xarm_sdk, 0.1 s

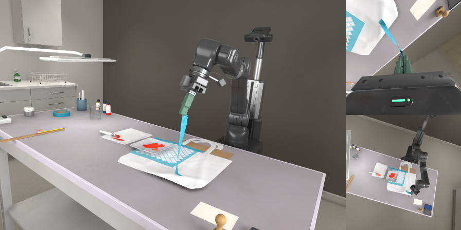R 818 75 282, 40 -10 -91, 59 79 18, 1. Camera 1458 490 450, -79 -57 -23, -59 80 7
arm.set_servo_cartesian([818.2, 75.1, 282.3, 169.0, 22.1, 138.9])
arm.set_gripper_position(11)

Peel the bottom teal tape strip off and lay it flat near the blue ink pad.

arm.set_servo_cartesian([807.1, 63.7, 296.4, 167.5, 20.9, 135.9])
arm.set_gripper_position(0)
